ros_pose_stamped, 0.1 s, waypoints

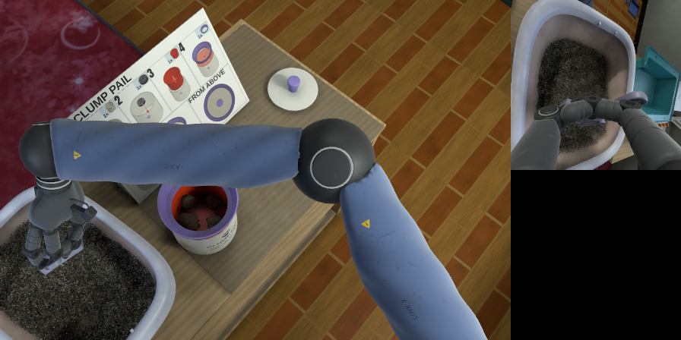R 870 118 218, -31 43 -85, -26 82 51, 0, tips 0 -2 164, 15 -26 119, -15 32 179. Base. Camera 444 -28 1173, 30 -26 -92, -65 -76 0
pose: {position: {x: 0.8704, y: 0.1176, z: 0.2178}, orientation: {x: 0.171, y: -0.946, z: -0.250, w: 0.117}}
gripper: {position: 0.0000}
thumb: {thumb_x: 0.0000, thumb_y: -0.0019, thumb_z: 0.1640}
index: {index_x: 0.0152, index_y: -0.0261, index_z: 0.1192}
middle: {middle_x: -0.0152, middle_y: 0.0323, middle_z: 0.1786}
base: {forward: 0.0000, left: 0.0000, turn_left: 0.000}

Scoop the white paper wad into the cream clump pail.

pose: {position: {x: 0.8696, y: 0.1170, z: 0.1911}, orientation: {x: 0.173, y: -0.946, z: -0.248, w: 0.117}}
thumb: {thumb_x: 0.0000, thumb_y: 0.0028, thumb_z: 0.1620}
index: {index_x: 0.0152, index_y: -0.0263, index_z: 0.1183}
middle: {middle_x: -0.0152, middle_y: 0.0175, middle_z: 0.1744}
base: {forward: 0.0000, left: -0.0003, turn_left: 0.000}
